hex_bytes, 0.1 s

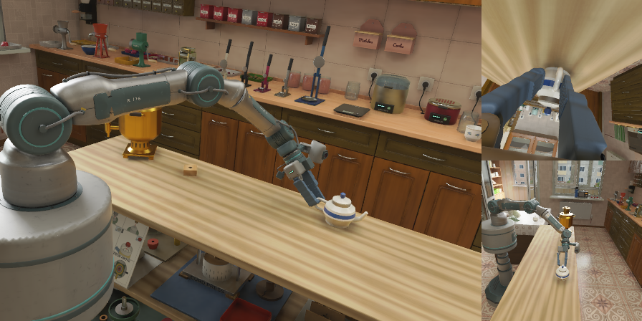R 314 605 1179, 59 72 -36, 52 0 85, 30. Base. Camera 660, 4 39 92, 100 -9 0

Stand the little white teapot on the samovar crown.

80D7F681E800800800AA8800800800
